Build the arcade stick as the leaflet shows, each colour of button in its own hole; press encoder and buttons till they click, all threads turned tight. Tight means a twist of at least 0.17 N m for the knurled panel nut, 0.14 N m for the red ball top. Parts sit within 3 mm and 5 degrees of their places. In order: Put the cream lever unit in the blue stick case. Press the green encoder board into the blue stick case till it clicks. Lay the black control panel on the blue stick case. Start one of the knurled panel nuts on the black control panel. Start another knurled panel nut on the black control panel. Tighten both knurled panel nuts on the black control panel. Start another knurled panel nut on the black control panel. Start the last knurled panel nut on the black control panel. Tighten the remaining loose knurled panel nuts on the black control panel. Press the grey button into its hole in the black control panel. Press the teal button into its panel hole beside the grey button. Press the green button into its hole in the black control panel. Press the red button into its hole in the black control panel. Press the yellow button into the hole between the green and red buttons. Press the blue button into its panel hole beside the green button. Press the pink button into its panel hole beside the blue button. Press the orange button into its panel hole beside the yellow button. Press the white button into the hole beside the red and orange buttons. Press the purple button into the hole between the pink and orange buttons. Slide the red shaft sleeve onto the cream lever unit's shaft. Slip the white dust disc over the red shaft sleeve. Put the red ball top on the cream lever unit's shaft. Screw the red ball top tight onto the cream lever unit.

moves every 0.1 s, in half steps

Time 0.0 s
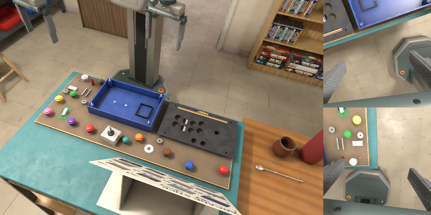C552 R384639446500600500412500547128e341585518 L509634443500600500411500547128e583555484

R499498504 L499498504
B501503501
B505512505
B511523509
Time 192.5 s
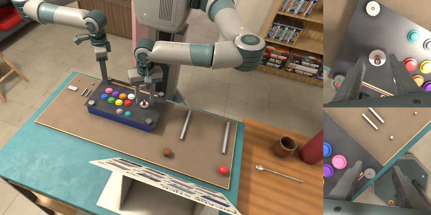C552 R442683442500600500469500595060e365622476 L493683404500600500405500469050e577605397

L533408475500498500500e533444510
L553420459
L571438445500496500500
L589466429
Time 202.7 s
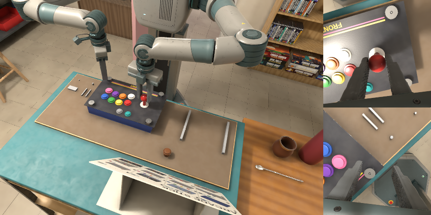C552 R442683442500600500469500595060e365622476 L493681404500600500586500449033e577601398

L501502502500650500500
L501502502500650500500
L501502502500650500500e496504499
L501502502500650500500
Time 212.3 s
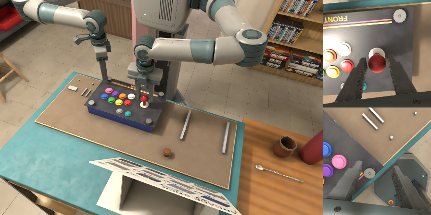C552 R442683442500600500469500595060e365622476 L493682404500600501599500486042e577601398

L501498502500394500500
hold
L501500502500474500500
hold
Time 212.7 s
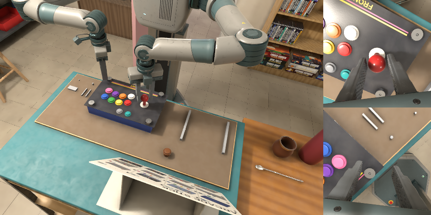C552 R442683442500600500469500595060e365622476 L493682404500600501595500530042e577600398

hold
hold
L501498502500548500492
L501498502500594500484
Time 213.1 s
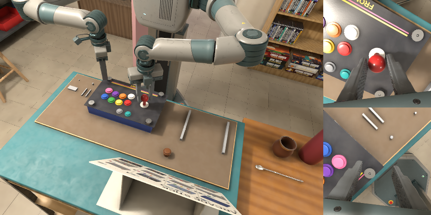C552 R442683442500600500469500595060e365622476 L493682404500600501596500528035e577601398

L501498502500632500500e496504499
L501498502500646500500
L500498502500650500500
L500498502500652500500
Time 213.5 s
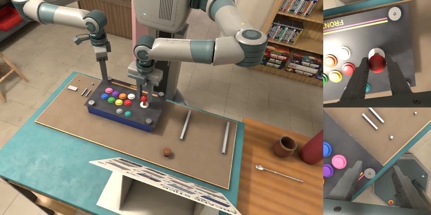C552 R442683442500600500469500595060e365622476 L493682404501600501590500456033e576601398

L500498502500652502490e498506500
L500498502500652502500
L500498502500652502500
L500498502500652500500e498504500
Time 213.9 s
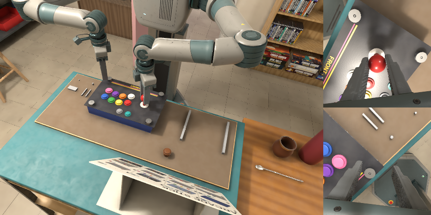C552 R442683442500600500469500595060e365622476 L493682404501600500538500407033e576602397

L500498502502654500500
L500498502502654500500
L501498502502652500500e500504500
L501498502500652500500
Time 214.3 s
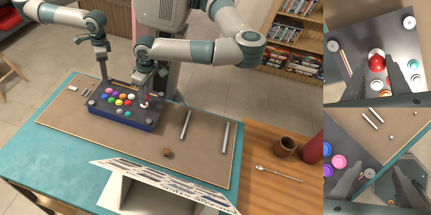C552 R442683442500600500469500595060e365622476 L493682404501600500447500415033e576602397

L501498502500652500500
L501496502500652500500
L501496502500652500500e500504500
L501496502500654500500
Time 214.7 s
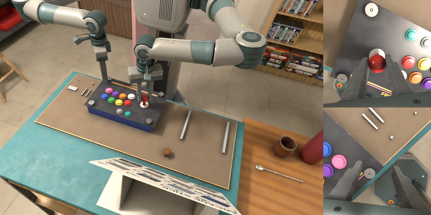C552 R442683442500600500469500595060e365622476 L493682404500600499402500482033e577603397

L501498502500654500500
L501498502500654500500e500504500
L501498502500652498500
L501496502500652498500
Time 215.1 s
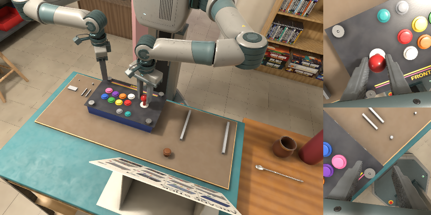C552 R442683442500600500469500595060e365622476 L493682404499600499415500553033e577603398

L501496504500652498500e496502499
L501496502500638500509
L501498502500560500500
L501498502500470500510e500496500
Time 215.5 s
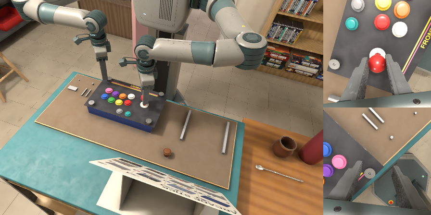C552 R442683442500600500469500595060e365622476 L493682404499600500481500598034e577604398

L500498502500398500508
L500498502500364500500
L500498502500352500500
L502498500500348500500
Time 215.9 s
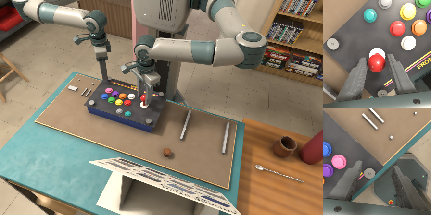C552 R442683442500600500469500595060e365622476 L493682404500600500428500569042e577603398

L502498500500348500500e498498500
L501498502500348500500
L501498502500348500500
L501498502500348500500
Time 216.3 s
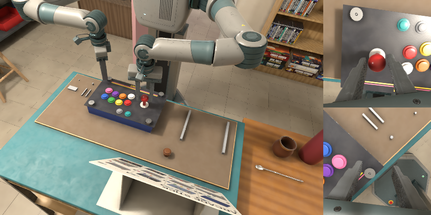C552 R442683442500600500469500595060e365622476 L493682404500600500400500493042e577603397

L501498502500346500500e498498500
L501498502500346500500
L501498502500346500500
L501498502500348500500e494496501
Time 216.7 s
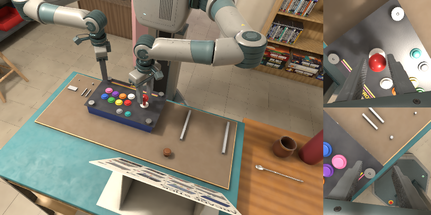C552 R442683442500600500469500595060e365622476 L493682404500600500439500421042e577602397

L501498502498348500500
L500498500498348500500
L500498502500348500500
L501498502500348500500e498498500
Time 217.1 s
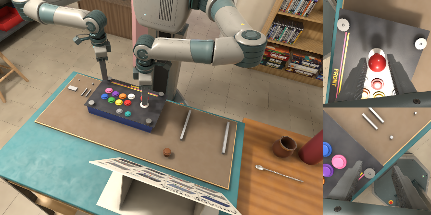C552 R442683442500600500469500595060e365622476 L493682404501600500518500402042e576602398

L501500502500348500500
L501498502500346500500
L501498502500346500500
L501498502498346500500e500496500
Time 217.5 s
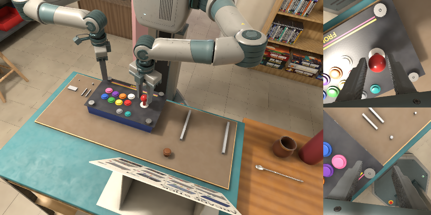C552 R442683442500600500469500595060e365622476 L493682404501600501579500439042e577601398

L501498502498348500500
L500498502498364500492
L500498502500440500500
L501500502500530500486e498502500
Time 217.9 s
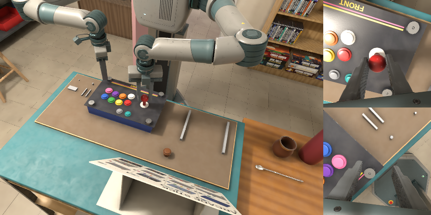C552 R442683442500600500469500595060e365622476 L493682404500600500599500516035e577601398

L501500502500602500500
L501500502500636500500
L501500502500648500500
L501500502500652500500e498502500
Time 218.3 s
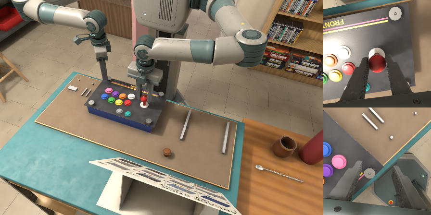C552 R442683442500600500469500595060e365622476 L493682404501600500590500457033e576601398

L501500502500652500490
L501500502500654500500
L500500502500654500500
L500500502500654500500
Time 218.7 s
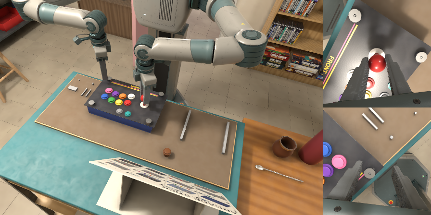C552 R442683442500600500469500595060e365622476 L493682404501600500528499404033e576601398

L500500502500652500500e498504500
L500500502500652500500
L501500502500652500500
L501500502500652500500
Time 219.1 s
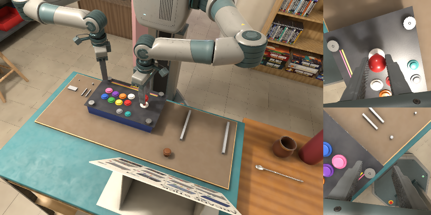C552 R442683442500600500469500595060e365622476 L493682404500600499447499415033e577602398

L501500502502654500500
L500500502500654500500e498506500
L500500502500654500500
L501500502500652500500
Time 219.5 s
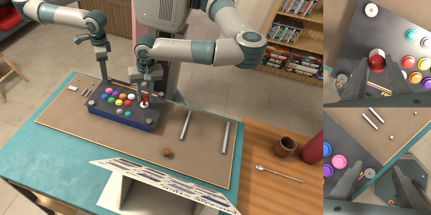C552 R442683442500600500469500595060e365622476 L493682404500600499402500482033e577603397

L501500504500652500500e500504500
L501500502500652500500
L501500502500654500500
L501500502500654500500e500500500
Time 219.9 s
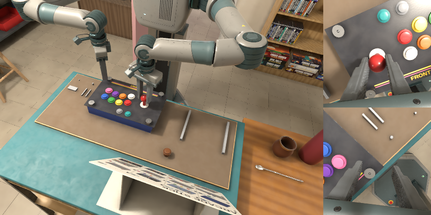C552 R442683442500600500469500595060e365622476 L493682404499600500421500561033e577603398

L501500502500652500500
L501500502500644500500
L501500502500606500500
L501500502500562500500
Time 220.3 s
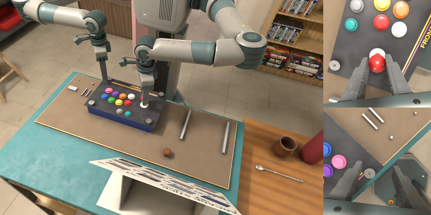C552 R442683442500600500469500595060e365622476 L493682404499600500487500599033e577603398

hold
hold
hold
hold
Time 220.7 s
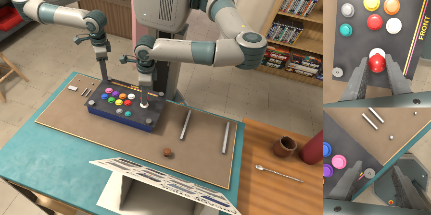C552 R442683442500600500469500595060e365622476 L493682404499600500498500600033e577603398

L501500502500456500509
L501500502500414500510
L501500502500378500509e498498500
L501500502500364500500
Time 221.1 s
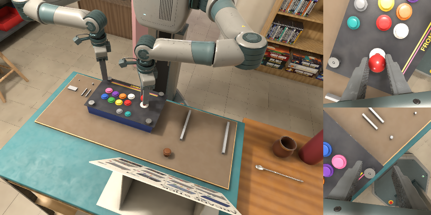C552 R442683442500600500469500595060e365622476 L493682404499600500465500594033e577604398

L501500502500360500500
L501500502500358500500
L501500502500358500500e498498500
L501498502500358500500
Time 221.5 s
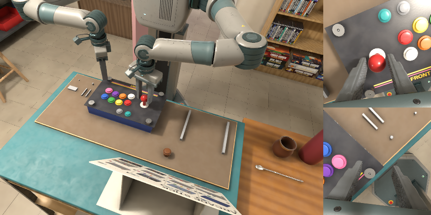C552 R442683442500600500469500595060e365622476 L493682404500600499414500551042e577603397

L501498502500360500500
L501498502500360500500
L502498500500360500500e498500500
L502498500500358500500
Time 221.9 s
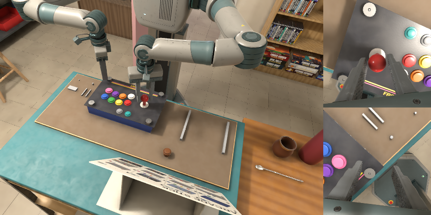C552 R442683442500600500469500595060e365622476 L493682404500600499406500467042e577603397

L502498500500358500500
L500498502500358500500e498498500
L500498502500360500500
L500498502498360500500
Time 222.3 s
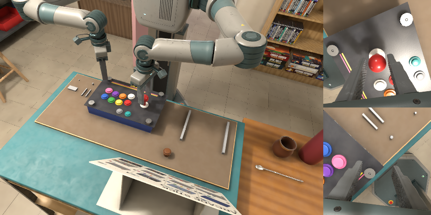C552 R442683442500600500469500595060e365622476 L493682404501600500456500410042e576602397

L501498502498360500500
L501498502498360500500e498498500
L501498502500360500500
L501498502500358500500
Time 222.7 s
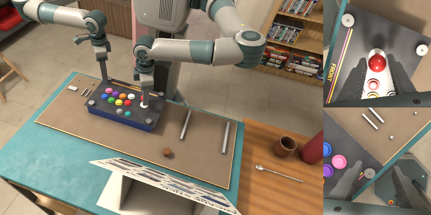C552 R442683442500600500469500595060e365622476 L493682404501600500530500405042e576602397

L501498502500358500500e500498500
L501498502500358500500
L500498502498360500500
L500498502498360500500e500494500
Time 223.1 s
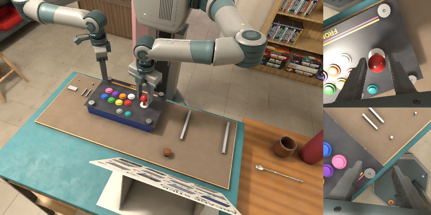C552 R442683442500600500469500595060e365622476 L493682404501600501589500454042e576602397

L500498502498360500500
L501498502500374500492
L501498502500448500500
L501500502500534500491
